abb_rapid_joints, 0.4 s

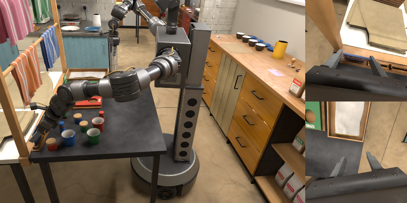R joints 129 40 -114 129 -72 18 -33, 441 -261 168, 10 1 -99, 49 -87 4, 61. L joints 107 65 -123 90 -37 -14 -61, 653 544 67, 66 8 -74, 13 -99 0, 81. Torso joints 625. Base. Camera 171 1295 722, -3 -85 -52, -100 0 5
T_ROB_R: MoveAbsJ [128.9,39.9,-114.2,128.7,-72.2,18.2,-32.9], vmax, fine, tool0;
T_ROB_R: g_MoveTo 60.8;
T_ROB_L: MoveAbsJ [107.0,64.8,-122.6,89.7,-36.6,-14.3,-61.2], vmax, fine, tool0;
T_ROB_L: g_MoveTo 80.5;
Set_torso [625.1];
Set_base [0.0,0.0,0.0];

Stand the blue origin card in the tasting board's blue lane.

T_ROB_L: MoveAbsJ [106.9,64.8,-122.6,89.6,-36.5,-14.2,-61.3], vmax, fine, tool0;
T_ROB_L: g_MoveTo 74.5;
Set_base [-0.1,0.0,0.0];
